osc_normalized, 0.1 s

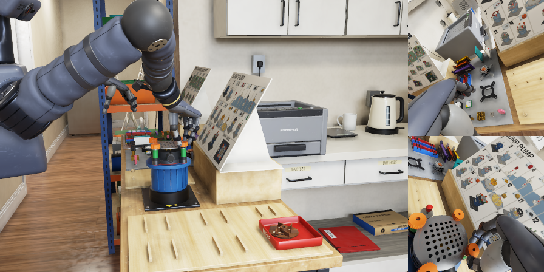R 498 -134 194, 3 2 -100, 94 35 4, 18, tips 13 30 124, 24 64 125, 6 63 125, -10 42 56, -22 42 51. L 471 305 240, 0 0 -100, -100 0 0, 96, tips 15 12 123, 21 -106 124, 4 -106 125, -13 -107 122, -28 -104 102. Base. Camera -62 -1149 446, 52 83 -20, 85 -53 -1

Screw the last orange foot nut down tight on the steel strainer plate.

[0.004, 0.001, 0.000, 0.000, 0.000, -0.318, 0.92, 0.000, 0.000, 0.000, 0.000, 0.000, 0.000, 0.000, 0.000, 0.000, 0.000, 0.000, 0.000, 0.000, 0.000, 0.000, 0.000, 0.000, 0.000, 0.000, 0.000, 0.000, -1.00, 0.000, 0.000, 0.000, 0.000, 0.000, 0.000, 0.000, 0.000, 0.000, 0.000, 0.000, 0.000, 0.000, 0.000, 0.000, 0.000, 0.000, 0.000]
